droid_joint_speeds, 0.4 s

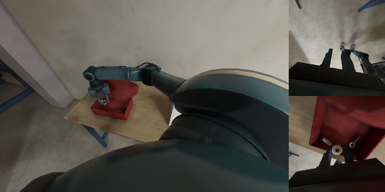R joints 70 26 -76 66 72 -88 61, 562 -175 122, -2 0 -100, -38 -92 1, 34. L joints 94 83 -108 128 81 -78 46, 325 337 173, 0 -1 -100, 0 -100 1, 29. Torso joints 473. Base. Head -46 46. Camera 85 -58 602, 48 -50 -72, -72 -69 0

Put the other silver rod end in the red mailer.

[-0.25, -0.36, -0.12, -0.74, -0.08, 0.45, -0.30, 0.74, 0.00, 0.00, 0.00, -0.01, 0.00, 0.01, -0.01, 0.74, 0.001, 0.000, 0.000, 0.000, 0.00, 0.00]
